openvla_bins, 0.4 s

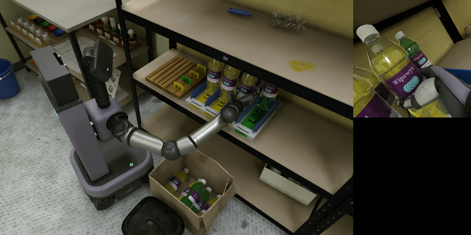R 336 -140 1211, 6 -71 70, 100 4 -4, 57, tips 13 6 105, 17 75 106, 3 76 105, -11 76 102. Base. Camera 1521, 0 -67 -74

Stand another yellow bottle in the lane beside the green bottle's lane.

128 131 131 130 128 128 184 125 107 130 127 143 129 128 134 128 127 134 128 128 128 128
